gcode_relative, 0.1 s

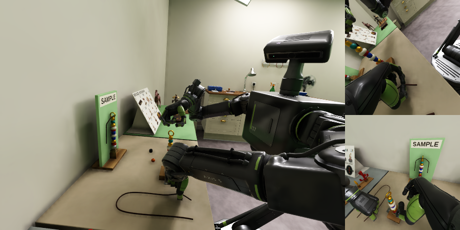R 456 -20 190, 3 64 -76, 100 -4 0, 10, tips 17 29 107, 18 65 108, 6 43 74, -10 40 66, -21 39 60. L 428 144 11, 0 0 -100, 9 100 0, 0, tips 18 -36 106, 22 -48 107, 7 -43 64, -10 -41 57, -21 -40 52. Base. Camera 494 584 408, -6 -96 -26, -100 4 6

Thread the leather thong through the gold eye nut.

T1 G91 G1 X0.0 Y0.0 Z0.0 A0.0 B0.0 C0.0 S10.1
T2 G91 G1 X0.7 Y-0.8 Z10.4 A0.0 B0.5 C1.6 S0.0
T2 M100 (index) 0.4 1.2 -0.8
T2 M100 (little) -0.4 -1.0 -0.9
